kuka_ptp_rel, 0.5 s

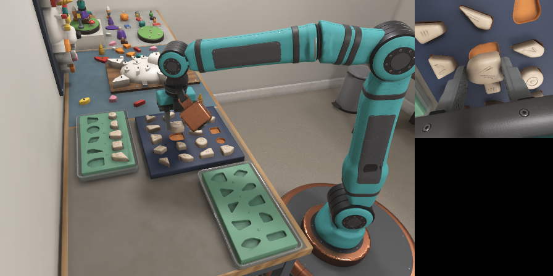R joints 26 5 99 0 76 -117, 642 -278 74, 0 0 -100, -100 -2 0, 43. Base. Camera 824 493 673, -27 -72 -64, -95 31 6

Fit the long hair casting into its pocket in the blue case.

PTP_REL {A1 0.01, A2 0.62, A3 2.51, A4 0.00, A5 -3.14, A6 -0.02}
GRIP(33.6)
